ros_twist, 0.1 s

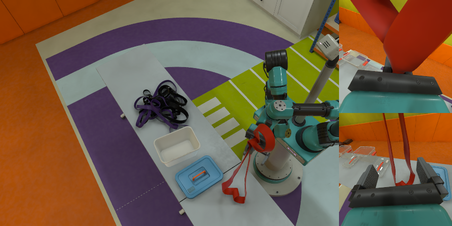R 525 83 382, 94 32 -14, 32 -95 0, 94. L 648 116 709, 95 31 -4, 32 -95 0, 11. Camera 1119 397 1805, -24 -49 -84, -82 57 -10

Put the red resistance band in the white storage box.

right_twist: {linear: {x: 0.196, y: 0.030, z: 0.053}, angular: {x: 0.00, y: 0.00, z: 0.00}}
right_gripper: {position: 0.094}
left_twist: {linear: {x: 0.000, y: 0.000, z: 0.000}, angular: {x: 0.00, y: 0.00, z: 0.00}}
left_gripper: {position: 0.007}
